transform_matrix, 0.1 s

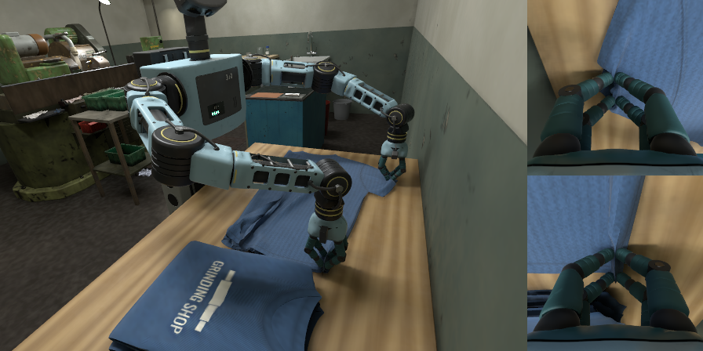R 547 -192 30, 0 0 -100, 99 14 0, 0, tips 18 -8 131, 19 8 131, -19 8 129, -19 -8 129. L 603 305 29, 0 0 -100, -99 -15 0, 0, tips 19 6 131, 19 -10 131, -19 -7 132, -19 8 131. Base. Camera 709 -681 536, -49 73 -47, 85 52 -6
right matrix: -0.140 0.990 0.000 0.547 0.990 0.140 0.000 -0.192 0.000 0.000 -1.000 0.030; gripper: 0.000; thumb: 0.018 -0.008 0.131; index: 0.019 0.008 0.131; middle: -0.019 0.008 0.129; ring: -0.019 -0.008 0.129
left matrix: 0.147 -0.989 0.000 0.603 -0.989 -0.147 -0.001 0.305 0.001 0.000 -1.000 0.029; gripper: 0.000; thumb: 0.019 0.006 0.131; index: 0.019 -0.010 0.131; middle: -0.019 -0.007 0.132; ring: -0.019 0.008 0.131
base: 0.000 0.000 0.000

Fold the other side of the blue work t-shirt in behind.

right matrix: -0.140 0.990 0.001 0.559 0.990 0.140 0.000 -0.184 0.000 0.000 -1.000 0.034; thumb: 0.018 0.014 0.118; index: 0.019 -0.024 0.110; middle: -0.019 -0.018 0.112; ring: -0.019 0.019 0.112
left matrix: 0.147 -0.989 0.000 0.605 -0.989 -0.147 0.000 0.312 0.000 0.000 -1.000 0.032; gripper: 0.001; thumb: 0.019 -0.018 0.117; index: 0.019 0.023 0.110; middle: -0.019 0.025 0.110; ring: -0.019 -0.024 0.109
